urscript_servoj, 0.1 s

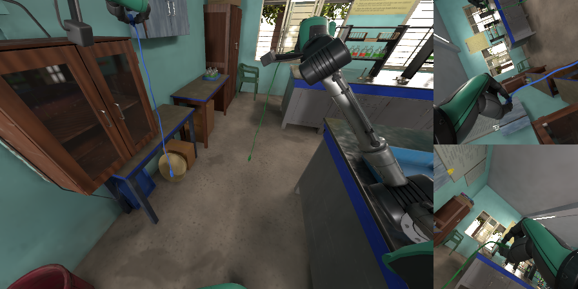R joints 48 45 -20 119 -10 -72 45, 578 -330 506, 80 -39 -46, 44 -16 88, 1, tips 16 35 125, 17 56 125, 7 45 63, -11 43 56, -22 42 51. L joints 87 34 -42 101 47 -76 -45, 586 129 572, 88 32 -34, -34 94 0, 1, tips 15 -35 124, 16 -58 125, 7 -45 64, -10 -42 57, -22 -42 52. Torso joints 369. Base. Head -8 38. Camera 96 -12 558, 77 -11 -63, -14 -99 0
servoj([0.8326, 0.7794, -0.3502, 2.0754, -0.1768, -1.2550, 0.7772]) # right
rq_move(253) # right
set_thumb([0.016, 0.035, 0.125]) # right
set_index([0.017, 0.056, 0.125]) # right
set_middle([0.007, 0.045, 0.063]) # right
set_ring([-0.011, 0.043, 0.056]) # right
set_little([-0.022, 0.042, 0.051]) # right
servoj([1.5174, 0.5851, -0.7262, 1.7615, 0.8250, -1.3277, -0.7773]) # left
rq_move(251) # left
set_thumb([0.015, -0.035, 0.124]) # left
set_index([0.016, -0.058, 0.125]) # left
set_middle([0.007, -0.045, 0.064]) # left
set_ring([-0.010, -0.042, 0.057]) # left
set_little([-0.022, -0.042, 0.052]) # left
set_torso([0.369])
set_base([0.000, 0.000, 0.0000])
set_head([-0.1391, 0.6621])

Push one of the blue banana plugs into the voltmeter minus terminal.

servoj([0.8330, 0.7788, -0.3506, 2.0723, -0.1769, -1.2528, 0.7777]) # right
rq_move(254) # right
set_thumb([0.018, 0.051, 0.119]) # right
set_index([0.019, 0.041, 0.119]) # right
set_ring([-0.010, 0.043, 0.056]) # right
set_little([-0.021, 0.041, 0.052]) # right
servoj([1.5181, 0.5829, -0.7275, 1.7579, 0.8242, -1.3268, -0.7782]) # left
rq_move(255) # left
set_thumb([0.016, -0.042, 0.122]) # left
set_index([0.017, -0.051, 0.123]) # left
set_middle([0.007, -0.045, 0.063]) # left
set_little([-0.021, -0.041, 0.051]) # left
set_base([0.026, 0.000, -0.0442])
